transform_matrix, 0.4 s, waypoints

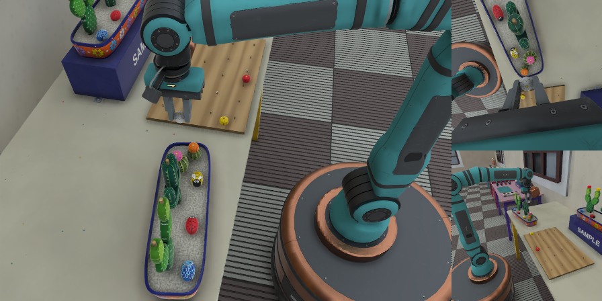R 577 108 992, 0 0 -100, 100 2 0, 25. Camera 375 655 1583, 11 -61 -78, -98 -18 0
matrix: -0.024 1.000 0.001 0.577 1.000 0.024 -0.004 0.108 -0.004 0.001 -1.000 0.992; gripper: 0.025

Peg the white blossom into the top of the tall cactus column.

matrix: -0.043 0.999 0.001 0.577 0.999 0.043 0.006 0.207 0.006 0.001 -1.000 1.006; gripper: 0.000
